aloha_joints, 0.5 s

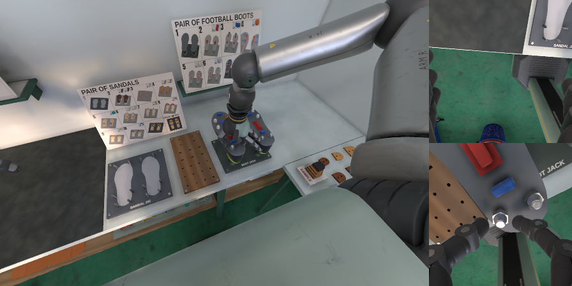R joints 120 44 -127 124 -65 9 -79, 442 -226 156, 0 1 -100, -44 -90 -1, 23, tips 0 -21 144, 23 103 129, 0 20 147, -23 103 129. L joints -15 133 16 109 -71 37 -142, 453 424 333, 0 0 -100, 0 -100 0, 126, tips 0 76 145, 23 -74 147, 0 -74 147, -23 -74 147. Torso joints 760. Base. Head -21 53. Camera 124 -26 660, 56 -22 -80, -36 -93 0
[-0.259, 2.321, 0.281, 1.905, -1.232, 0.650, -2.484, 1.00, 0.000, 0.076, 0.145, 0.023, -0.074, 0.147, 0.000, -0.074, 0.147, -0.023, -0.074, 0.147, 2.096, 0.772, -2.218, 2.161, -1.143, 0.162, -1.377, 0.19, 0.000, -0.021, 0.144, 0.023, 0.103, 0.129, 0.000, 0.020, 0.147, -0.023, 0.103, 0.129, 0.760, 0.000, 0.000, 0.000, -0.367, 0.926]

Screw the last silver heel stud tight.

[-0.259, 2.321, 0.281, 1.905, -1.232, 0.651, -2.484, 1.00, 0.000, 0.076, 0.145, 0.023, -0.074, 0.147, 0.000, -0.074, 0.147, -0.023, -0.074, 0.147, 2.087, 0.777, -2.206, 2.163, -1.152, 0.156, -2.458, 0.18, 0.000, -0.021, 0.145, 0.023, 0.103, 0.129, 0.000, 0.019, 0.147, -0.023, 0.102, 0.129, 0.760, 0.000, 0.000, 0.000, -0.367, 0.926]
